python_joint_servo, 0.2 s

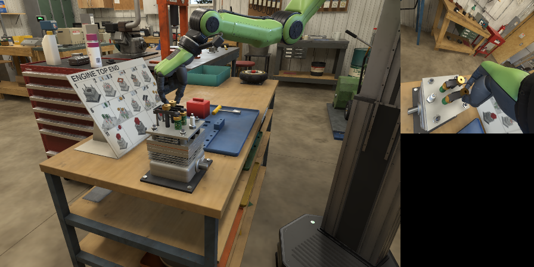R joints 37 7 63 -63 5, 682 -244 1035, -1 -5 -100, 99 -15 0, 6, tips 13 32 124, 16 61 125, 7 44 65, -10 42 57. Torso joints 923. Base. Camera 969 365 1240, -48 -77 -42, -85 53 -1
arm.servo_j([0.639, 0.129, 1.094, -1.098, 0.088])
arm.gripper.move(0.006)
arm.move_thumb(0.013, 0.032, 0.124)
arm.move_index(0.016, 0.061, 0.125)
arm.move_middle(0.007, 0.044, 0.065)
arm.move_ring(-0.010, 0.042, 0.057)
torso.move(0.923)
base.move(0.000, 0.000, 0.000)

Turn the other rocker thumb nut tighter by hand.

arm.servo_j([0.633, 0.134, 1.102, -1.099, 0.224])
arm.gripper.move(0.000)
arm.move_thumb(0.020, 0.061, 0.112)
arm.move_index(0.020, 0.036, 0.114)
arm.move_middle(0.007, 0.045, 0.063)
